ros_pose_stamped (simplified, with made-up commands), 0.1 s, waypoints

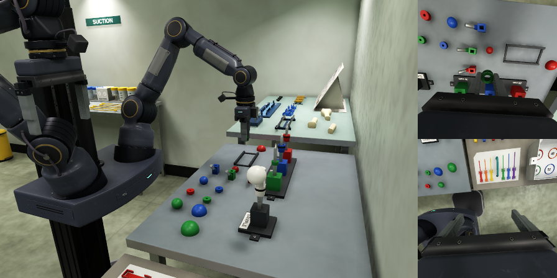R 271 -330 1159, 0 0 -100, 0 -100 0, 110. L 477 271 955, 0 0 -100, 0 100 0, 26. Base. Camera 769 -735 1294, -38 87 -31, 92 39 -4
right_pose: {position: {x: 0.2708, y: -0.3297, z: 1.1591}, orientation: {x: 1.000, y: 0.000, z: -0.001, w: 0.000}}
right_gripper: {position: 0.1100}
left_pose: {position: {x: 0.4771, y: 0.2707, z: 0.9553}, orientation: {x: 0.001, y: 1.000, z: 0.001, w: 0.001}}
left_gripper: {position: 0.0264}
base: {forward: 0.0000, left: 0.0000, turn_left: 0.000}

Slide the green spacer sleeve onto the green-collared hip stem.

right_pose: {position: {x: 0.2709, y: -0.3289, z: 1.1593}, orientation: {x: 1.000, y: 0.000, z: -0.001, w: 0.000}}
left_pose: {position: {x: 0.5575, y: 0.2095, z: 0.9924}, orientation: {x: 0.002, y: 1.000, z: -0.003, w: 0.001}}
left_gripper: {position: 0.0000}
base: {forward: 0.0006, left: -0.0001, turn_left: 0.000}
